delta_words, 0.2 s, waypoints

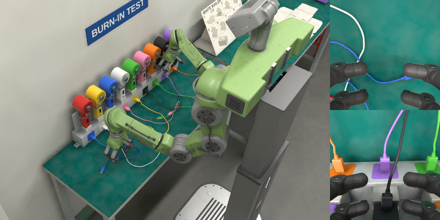R 51 1430 1672, -19 97 15, -61 0 -79, 38, tips 18 -26 131, 18 28 130, -18 27 130, -18 -27 130. L -171 1422 1047, 0 100 0, -61 0 -79, 38, tips 18 27 131, 18 -27 131, -18 -27 130, -18 27 130. Base. Camera 1531, 2 73 68, 100 -3 0

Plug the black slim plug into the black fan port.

R up 6 tipaway 0 open 2t500499500i500500501m500500500r500500500 L right 1 up 1 near 1 tipaway 0 open 1t501501500i500500500m500500500r500500500 B500500500
